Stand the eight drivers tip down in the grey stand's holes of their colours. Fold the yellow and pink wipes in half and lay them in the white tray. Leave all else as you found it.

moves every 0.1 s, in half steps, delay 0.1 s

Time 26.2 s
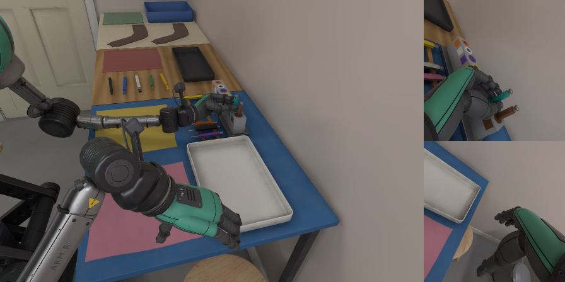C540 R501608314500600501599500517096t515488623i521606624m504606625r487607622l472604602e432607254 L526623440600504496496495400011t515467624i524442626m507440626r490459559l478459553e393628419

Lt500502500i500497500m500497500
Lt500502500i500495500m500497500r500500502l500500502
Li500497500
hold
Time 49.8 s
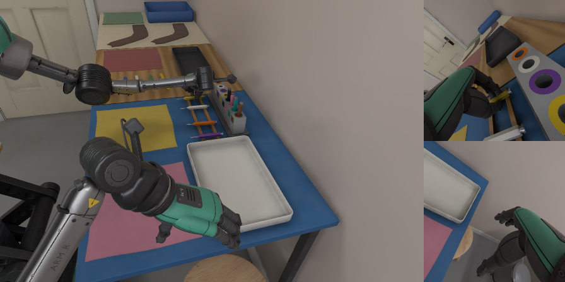C540 R501608314500600501599500517096t515488623i521606624m504606625r487607622l472604602e432607254 L492640480489595528526530408010t515467625i524442626m506442626r490460566l479461559e420605430

L500478500t501490497i500505498m500505498r500500497l501500497
L503460495499504488500t501492498i499507498r500500497
L510446485499508472500l501499498
L514438478499512459500r500500497l500500498
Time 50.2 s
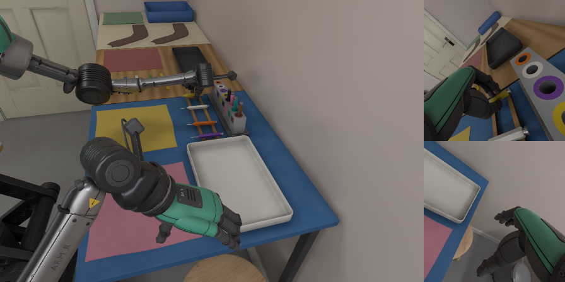C540 R501608314500600501599500517096t515488623i521606624m504606625r487607622l472604602e432607254 L493635479495596527526528408008t515465624i524442626m507442625r491460562l479461556e417607431

L516436472500516448500
L520438470499518441500i499505499r499499498l500499498
L521438468497518440500e452534507
L522444471497518440500e451532504
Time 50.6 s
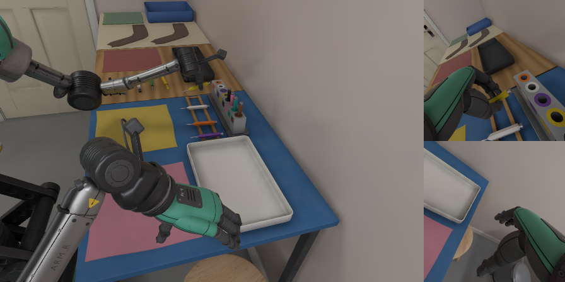C540 R501608314500600501599500517096t515488623i521606624m504606625r487607622l472604602e432607254 L499621473534591525524517404008t515466624i524443626m507442625r490460559l479460554e407614433

L522458471499518441500r500499499l500499499e447534498
L521470472498518438500e446536492
L521476472498518438500e442534490
L521478472497518440500
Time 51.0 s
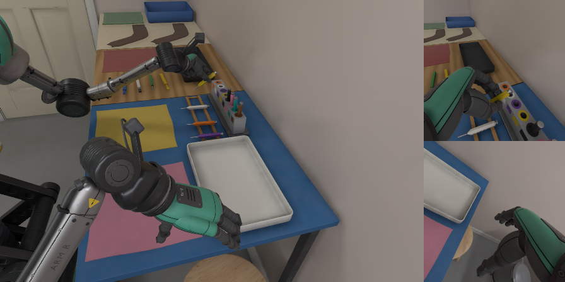C540 R501608314500600501599500517096t515488623i521606624m504606625r487607622l472604602e432607254 L504612467572567517517507402008t515466624i524443626m507442625r490459558l478459553e396621432

L523478473499518441500
L530484482500518439500
L539492493498518438500
L546502503499516445500e493510478
